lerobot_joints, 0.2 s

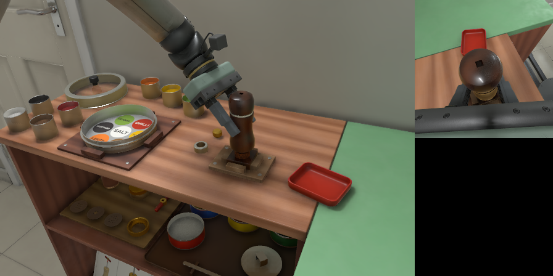R joints -1 41 -3 92 -46 67 -52, 570 -167 100, -17 -69 -71, -97 24 0, 42. Torso joints 460. Camera 23 -405 462, 72 42 -55, 46 -88 -7
{"j1.pos": -0.5, "j2.pos": 40.6, "j3.pos": -2.8, "j4.pos": 92.0, "j5.pos": -46.5, "j6.pos": 67.3, "j7.pos": -51.6, "grip.pos": 39, "t1.pos": 460.1}

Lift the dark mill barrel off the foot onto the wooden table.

{"j1.pos": -0.4, "j2.pos": 37.8, "j3.pos": -2.6, "j4.pos": 91.3, "j5.pos": -45.7, "j6.pos": 69.8, "j7.pos": -54.2, "grip.pos": 30, "t1.pos": 460.1}
